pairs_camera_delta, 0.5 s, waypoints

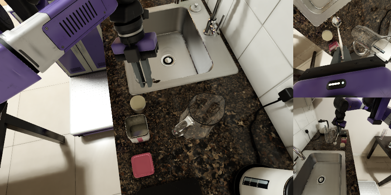R -2 -47 508, 23 71 67, 96 -3 -29, 11. Camera 1565, -6 -42 -91

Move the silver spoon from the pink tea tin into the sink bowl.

position x=+47 y=-76 z=+180 rotation rx=+17.8 ry=+19.0 rz=+17.7 grip=-11
